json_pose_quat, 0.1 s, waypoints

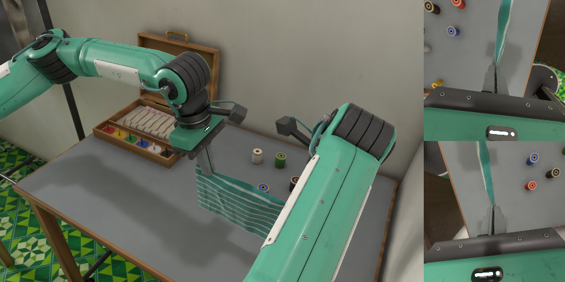R 645 -386 220, -1 32 -95, 94 33 10, 2. L 580 -207 218, 15 -12 -98, -94 -33 -10, 2. Base. Camera 287 -619 676, 47 64 -61, 81 -59 0
{"right": {"position": [0.645, -0.386, 0.220], "rotation": [0.096, -0.564, -0.810, -0.130], "gripper": 0.002}, "left": {"position": [0.580, -0.207, 0.218], "rotation": [0.005, 0.811, -0.577, 0.097], "gripper": 0.002}, "base": [0.000, 0.000, 0.000]}

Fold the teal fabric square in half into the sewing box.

{"right": {"position": [0.645, -0.386, 0.219], "rotation": [0.100, -0.564, -0.809, -0.130]}, "left": {"position": [0.579, -0.207, 0.217], "rotation": [0.006, 0.812, -0.577, 0.095], "gripper": 0.001}, "base": [0.000, 0.000, 0.071]}
